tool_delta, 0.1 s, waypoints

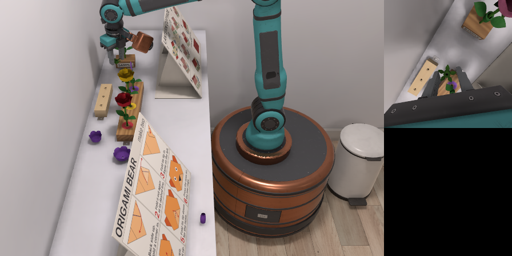R -302 917 1419, -6 100 6, 67 0 74, 40. Base. Camera 1048, 0 67 74, 100 0 0

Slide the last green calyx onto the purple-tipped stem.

R456481439498502517499 B500499500
